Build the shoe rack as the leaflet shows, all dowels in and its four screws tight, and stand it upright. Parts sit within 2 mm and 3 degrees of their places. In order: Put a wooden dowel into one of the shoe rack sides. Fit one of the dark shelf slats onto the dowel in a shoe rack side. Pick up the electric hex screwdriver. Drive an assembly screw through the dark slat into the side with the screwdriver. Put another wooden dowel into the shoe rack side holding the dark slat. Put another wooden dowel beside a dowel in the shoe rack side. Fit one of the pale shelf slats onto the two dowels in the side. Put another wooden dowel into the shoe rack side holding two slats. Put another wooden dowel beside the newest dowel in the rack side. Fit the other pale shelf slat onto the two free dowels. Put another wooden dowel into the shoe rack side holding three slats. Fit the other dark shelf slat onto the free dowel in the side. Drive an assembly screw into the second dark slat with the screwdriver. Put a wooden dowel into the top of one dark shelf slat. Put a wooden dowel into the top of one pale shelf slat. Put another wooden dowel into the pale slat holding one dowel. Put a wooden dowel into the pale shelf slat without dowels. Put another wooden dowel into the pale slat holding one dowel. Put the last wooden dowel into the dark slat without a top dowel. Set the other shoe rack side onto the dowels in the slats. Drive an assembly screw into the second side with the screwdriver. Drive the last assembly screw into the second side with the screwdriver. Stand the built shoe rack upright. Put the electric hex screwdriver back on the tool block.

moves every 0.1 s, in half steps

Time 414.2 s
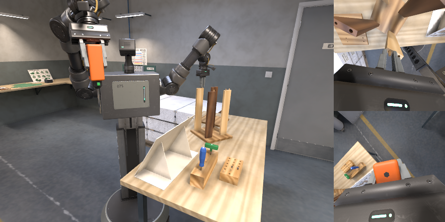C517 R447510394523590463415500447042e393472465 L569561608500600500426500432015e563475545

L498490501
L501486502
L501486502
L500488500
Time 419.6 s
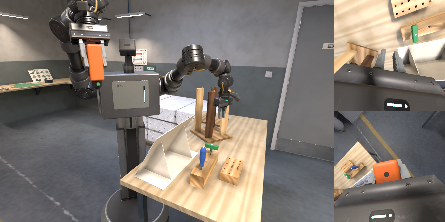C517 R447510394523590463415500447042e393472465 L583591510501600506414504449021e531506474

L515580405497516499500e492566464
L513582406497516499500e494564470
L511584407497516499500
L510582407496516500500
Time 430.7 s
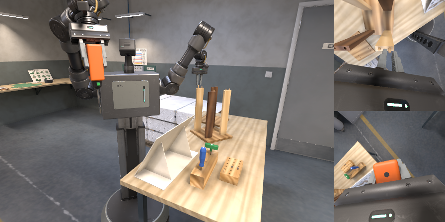C517 R447510394523590463415500447042e393472465 L562557605500600499402500478015e554469542

hold
L501500502500500500485
hold
hold
hold
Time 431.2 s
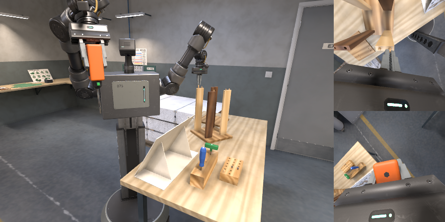C517 R447510394523590463415500447042e393472465 L562556605500600499402500478004e554469542

hold
L500508500
L500518500
L500528500
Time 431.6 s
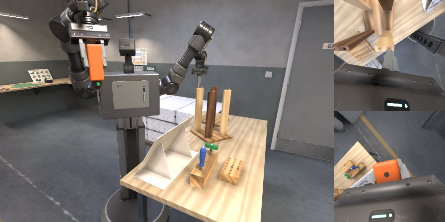C517 R447510394523590463415500447042e393472465 L562558605500600500402500478000e554469542

L500534500
L500540500
L502540499
L502538499499500503500
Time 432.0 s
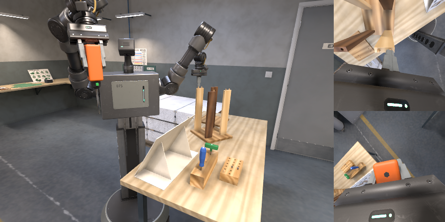C517 R446510394523590463415500447042e393472465 L561560606501600500402501478000e556470543

hold
hold
hold
hold
L506522498
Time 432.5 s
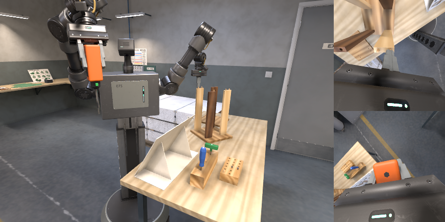C517 R446510394523590463415500447042e393472465 L561561606501600501402501479000e557471543

L504510498
L504490498
L502468495498502501521
L496454469500508500500
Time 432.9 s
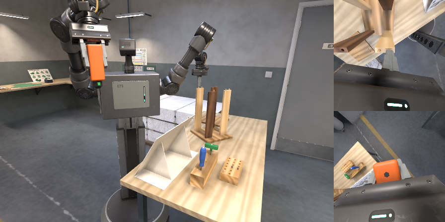C517 R448510395523590463415500447042e393472465 L562558605500600499402500479000e555470541

L489454437500514500500
L489468405500518500500
L496480389500522500500
L503492382500526500500
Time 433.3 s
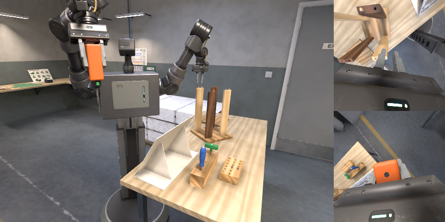C517 R447509394523590463415500447042e393472465 L560552592500600500401500488021e547470524

L509498380498526501500
L513504380498526501500
L515508379498526501500
L521516381498526501500
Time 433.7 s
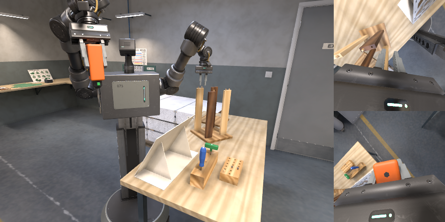C517 R447509394523590463415500447042e393472465 L563552565500600500400500509021e537476503

L527524381497524499500
L533534385497524499500e460534441
L534540389497522499500e456522455
L534548393497522499500e457514470
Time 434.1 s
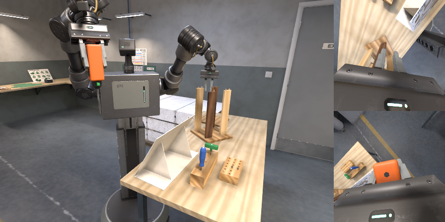C517 R447510394523590463415500447042e393472465 L567557544499600500403499523021e528483491

L533552396497520499500e469516472
L532560398499520498500e484528467
L532566398499520498500e490528470
L531572401497518499500e500536468
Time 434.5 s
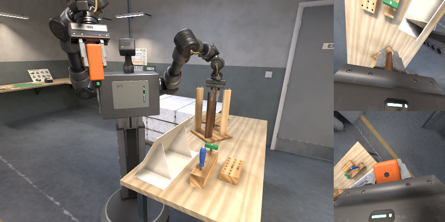C517 R447509394523590463415500447042e393472465 L573568524499600501407499536021e524488484

L527576402497518499500e504548462
L522578407497518499500e507556458
L519580408497518497500e502544469
L513584410497518497500e503544471
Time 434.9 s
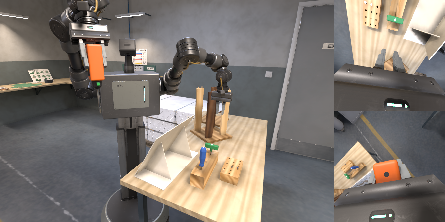C517 R447510394523590463415500447042e393472465 L579585503499600501413499549021e525498477

L511586411497516499500e503554466
L508588415497516499500e504568462
L506590415497516499500e501570465
L503590417497516499500
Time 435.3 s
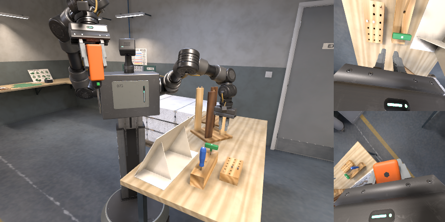C517 R447510394523590463415500447042e393472465 L580603486499600501419499559021e526510470

L499590418497516499500
L494592418497516499500
L493592419497516499500
L492588423497514499500
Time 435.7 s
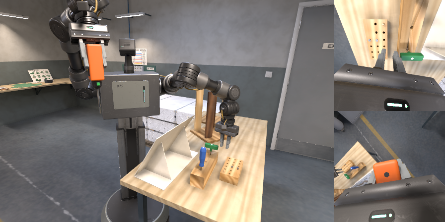C517 R447510394523590463415500447042e393472465 L579619472499600501425499566021e525525464

L491580430497512499500
L492564443497510499500
L492550454497508499500
L493536468499506498500
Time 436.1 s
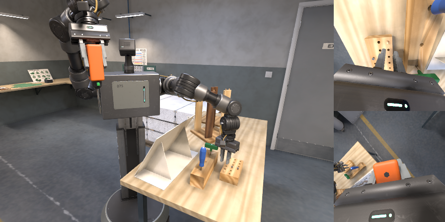C517 R447510394523590463415500447042e393472465 L577635458499600500431499572021e524536462

L494526479499504498500
L497514488
L500504496497502499500
hold
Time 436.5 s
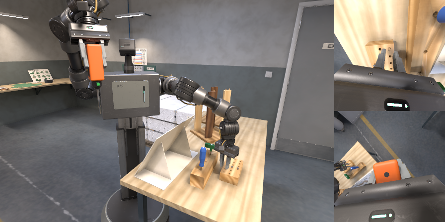C517 R447510394523590463415500447042e393472465 L576639455500600500433500574021e523539461

hold
hold
L500506500
L500514500
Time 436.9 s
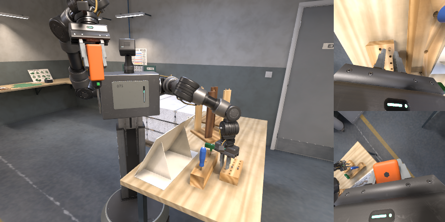C517 R447510394523590463415500447042e393472465 L576639455500600500433500574021e523539461

L498520501
L498520501
L498518501
L500516500
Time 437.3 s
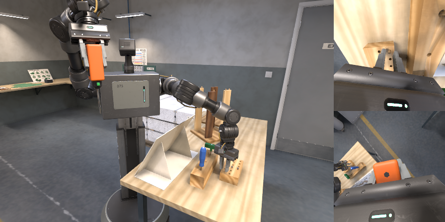C517 R447510394523590463415500447042e393472465 L576643455500600500433500574021e524542461

L500514500
L500510500
hold
hold
L500500500500500500479
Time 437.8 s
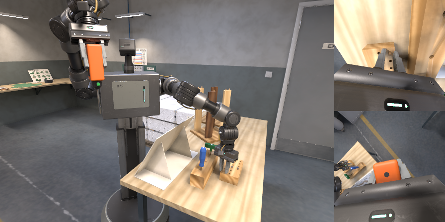C517 R447510394523590463415500447042e393472465 L576645455500600500433500574021e524543461

hold
hold
hold
hold
hold
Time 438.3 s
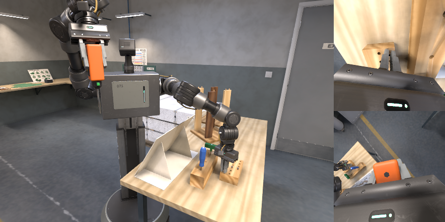C517 R447510394523590463415500447042e393472465 L576645455500600500433500574006e524544461

L501490502
L501480502
L503462501502498499500
L510448503501498497500
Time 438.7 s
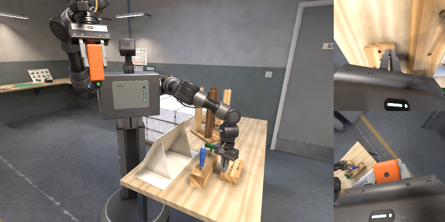C517 R447510394523590463415500447042e393472465 L576642455500600500432500574006e524541461

L533438508504496490500
L562434514507496480500
L582430520509492475500
L593424522509492470500
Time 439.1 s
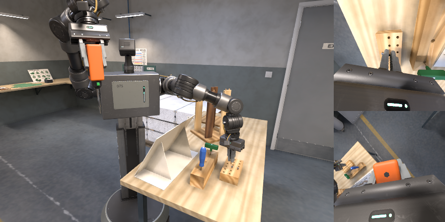C517 R447510394523590463415500447042e393472465 L585630457509600503431504572006e523535462

L595420526509492470500
L593414527510492468500e507476506
L590408530510490468500
L586406530510490468500
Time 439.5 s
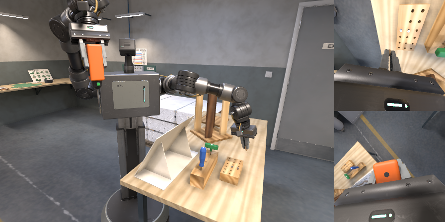C517 R447510394523590463415500447042e393472465 L603614461529595511428514568006e524530463

L581404534509490470500
L579400535509490468500
L573398537509490468500
L570396538509490470500
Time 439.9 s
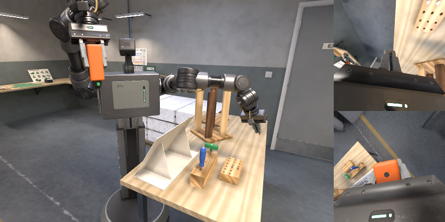C517 R447510394523590463415500447042e393472465 L622592469549585520428527564006e525527464

L563394539509490470500e505478507
L561390542509490470500
L554388543507490469500
L551386544507490469500
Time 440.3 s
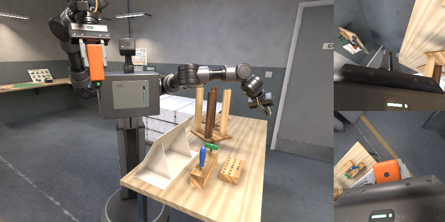C517 R447510394523590463415500447042e393472465 L632573476562574528430536561006e526523465

L544388545508490471500
L541386546508488471500
L534384547506488472500
L530382548506488472500e506480508
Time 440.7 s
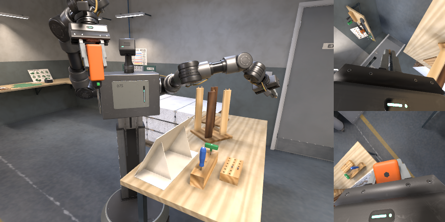C517 R447510394523590463415500447042e393472465 L641550485573559536434547558006e528520466

L525380550506488472500e506482508
L519382553506488472500e506482508
L513382553506488472500
L509382553506488472500
